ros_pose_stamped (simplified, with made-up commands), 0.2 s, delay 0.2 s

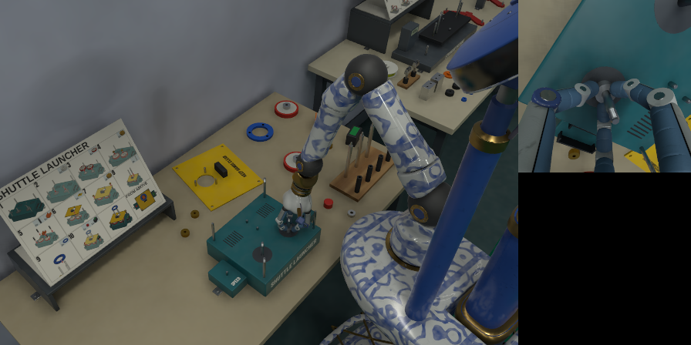R 405 129 830, 6 18 -98, 93 36 12, 17, tips 0 -16 146, 14 8 145, -16 9 146. Base. Camera -306 813 2022, 56 -44 -70, -62 -78 0
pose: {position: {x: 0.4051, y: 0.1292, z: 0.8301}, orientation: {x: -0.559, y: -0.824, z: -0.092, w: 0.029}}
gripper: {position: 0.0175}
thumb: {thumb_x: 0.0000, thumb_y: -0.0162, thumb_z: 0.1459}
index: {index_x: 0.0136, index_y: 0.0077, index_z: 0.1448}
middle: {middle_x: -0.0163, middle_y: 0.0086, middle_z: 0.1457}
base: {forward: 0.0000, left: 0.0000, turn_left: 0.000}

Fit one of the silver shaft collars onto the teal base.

pose: {position: {x: 0.4053, y: 0.1280, z: 0.8414}, orientation: {x: -0.559, y: -0.824, z: -0.092, w: 0.029}}
gripper: {position: 0.0239}
thumb: {thumb_x: 0.0000, thumb_y: -0.0195, thumb_z: 0.1451}
index: {index_x: 0.0172, index_y: 0.0097, index_z: 0.1449}
middle: {middle_x: -0.0195, middle_y: 0.0104, middle_z: 0.1450}
base: {forward: 0.0000, left: 0.0002, turn_left: 0.000}
